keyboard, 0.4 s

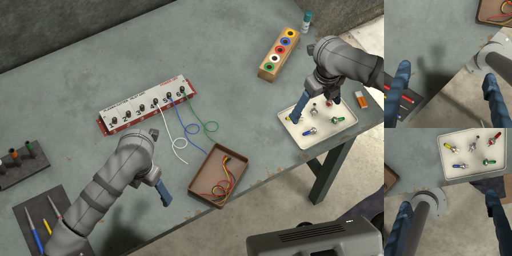R 337 1390 825, 0 100 0, 89 0 45, 124. L -131 1445 607, 2 100 4, 87 0 -50, 124. Camera 1624, 0 88 48, 100 0 0

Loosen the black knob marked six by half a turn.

L> a62 r7 s45
